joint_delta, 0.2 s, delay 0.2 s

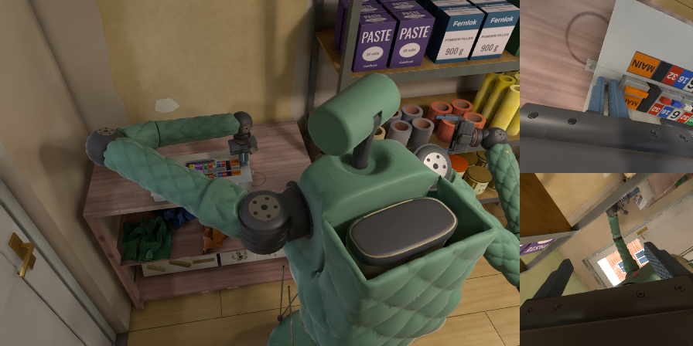R joints -48 29 68 134 -30 76 -133, 282 -517 272, 50 86 5, -31 23 -92, 110. L joints 95 41 -109 122 85 -75 -108, 621 105 67, 0 0 -100, 14 99 0, 8. Torso joints 695. Base. Camera -461 454 1139, 66 -26 -71, -38 -92 -2

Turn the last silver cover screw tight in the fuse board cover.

R500503506501504498506500 L512500494500510504005493 T494 B500500500
